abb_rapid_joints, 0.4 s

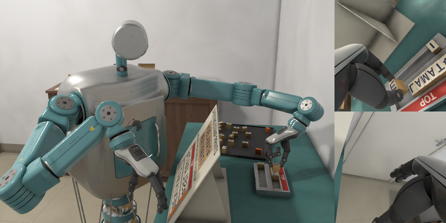R joints 66 51 -35 132 55 -107 55, 468 -239 176, 0 0 -100, 100 0 0, 96, tips 15 -12 123, 21 106 124, 4 106 125. L joints 89 41 -76 54 117 -105 -126, 537 303 82, 13 -16 -98, 76 65 -1, 9, tips 15 -30 124, 15 -64 125, 6 -44 63. Torso joints 261. Base. Camera 1032 -710 650, -68 66 -32, 71 71 -3
T_ROB_R: MoveAbsJ [65.8,50.6,-35.1,131.6,55.2,-106.6,55.1], vmax, fine, tool0;
T_ROB_R: g_MoveTo 96.0;
T_ROB_R: Set_thumb [15.0,-12.0,123.1];
T_ROB_R: Set_index [21.2,105.6,124.3];
T_ROB_R: Set_middle [4.0,106.3,125.3];
T_ROB_L: MoveAbsJ [89.4,41.2,-75.7,53.6,116.5,-105.3,-126.4], vmax, fine, tool0;
T_ROB_L: g_MoveTo 8.6;
T_ROB_L: Set_thumb [14.9,-30.2,123.7];
T_ROB_L: Set_index [15.2,-63.7,124.8];
T_ROB_L: Set_middle [6.3,-44.1,63.2];
Set_torso [261.0];
Set_base [0.0,0.0,0.0];

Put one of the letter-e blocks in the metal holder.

T_ROB_R: MoveAbsJ [65.8,50.6,-35.0,131.6,55.2,-106.5,55.1], vmax, fine, tool0;
T_ROB_L: MoveAbsJ [89.7,35.9,-76.8,46.9,113.7,-108.1,-133.6], vmax, fine, tool0;
T_ROB_L: g_MoveTo 0.0;
T_ROB_L: Set_thumb [16.0,-44.3,119.3];
T_ROB_L: Set_index [17.1,-50.0,120.3];
T_ROB_L: Set_middle [6.2,-44.1,63.1];
